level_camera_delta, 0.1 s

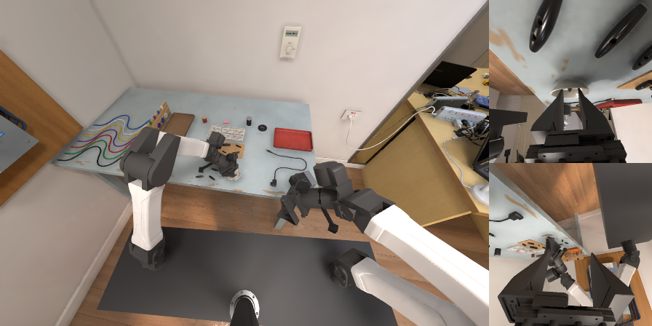R 139 544 198, -68 67 30, -54 -19 -82, 75. L -60 695 426, 67 75 4, -7 1 100, 27. Camera 716, 0 82 58, 100 0 0

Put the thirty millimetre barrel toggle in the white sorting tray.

L500501500
